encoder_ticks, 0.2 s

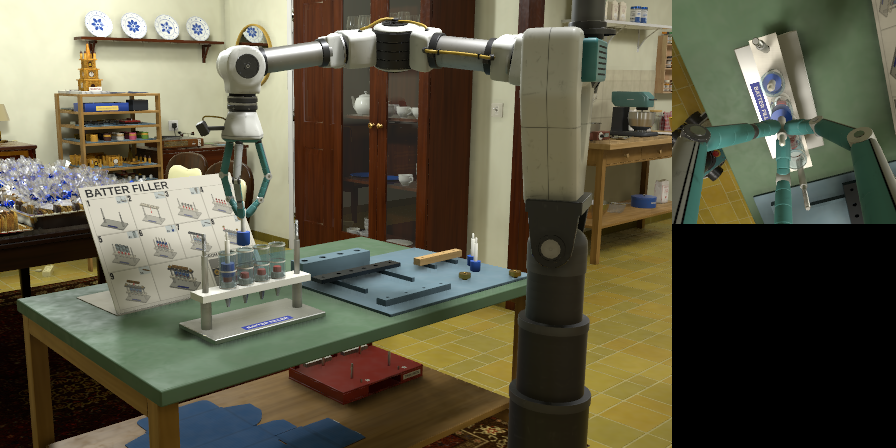R joints 99 11 -106 62 -77 81 -61, 621 37 241, 3 -1 -100, 35 -94 1, 5, tips 0 -11 199, 6 3 199, -9 4 199. Torso joints 461. Base. Camera -200 1322 507, 42 -89 -19, -90 -43 0
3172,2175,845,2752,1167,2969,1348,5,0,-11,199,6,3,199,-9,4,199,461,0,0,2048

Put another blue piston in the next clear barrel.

3167,2170,841,2747,1164,2971,1349,0,0,-2,196,-2,-4,195,0,-3,196,461,0,0,2048
